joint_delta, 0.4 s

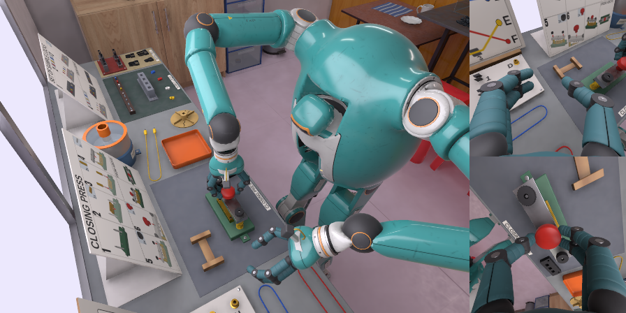R joints 108 32 -98 94 103 -68 105, 424 6 112, -1 -1 -100, 90 -43 -1, 33, tips 0 -26 145, 12 24 146, -12 24 146. L joints 40 89 -46 128 -129 25 -54, 476 236 160, 66 -48 -58, -58 -81 0, 45, tips 0 31 146, 12 -31 147, -12 -30 147. Torso joints 480. Base. Camera 672 495 809, -34 -61 -71, -87 49 -1

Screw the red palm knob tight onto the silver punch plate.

R518496470496527528962486t500509498i500494499m500493499 L500498498498500500498500t500500500i500500500m500500500 T501
